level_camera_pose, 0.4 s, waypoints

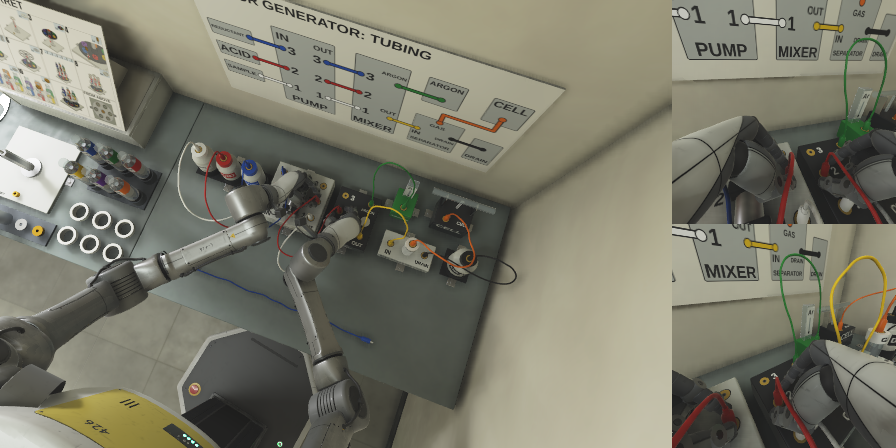R 10 1166 315, -13 82 56, 95 -6 31, 16, tips 15 28 135, 16 72 136, 7 47 79, -11 43 71. L -60 1151 348, 55 81 -19, -35 1 -94, 2, tips 17 -39 134, 17 -65 137, 7 -48 68, -11 -47 61. Base. Camera 1231, 0 97 23, 100 0 0
R503792329487582556595494531016t500500500i500500500m500500500r500500500 L485788337555581481465501406002t500500500i500500500m500500500r500500500 B500500500

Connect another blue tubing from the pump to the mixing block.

R503792329487582556595494531014t500502500i500500499m500500501 L485788337555581481465501406014t499509499i499492499m500502507r500502508
